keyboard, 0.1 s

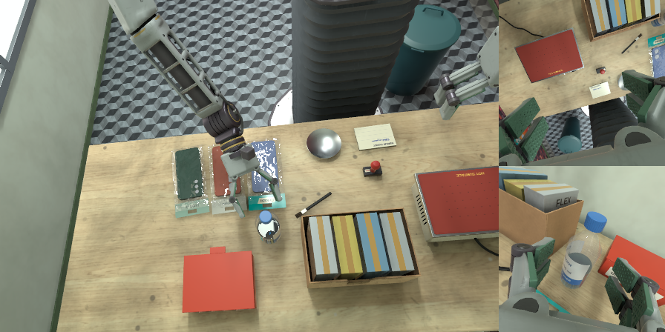R -71 786 261, 35 42 -84, -92 -1 -39, 86. L 326 503 328, 0 100 0, -100 0 -5, 112. Camera 897, -11 90 42, 99 12 0

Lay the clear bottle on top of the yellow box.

R> d2 f3 s4
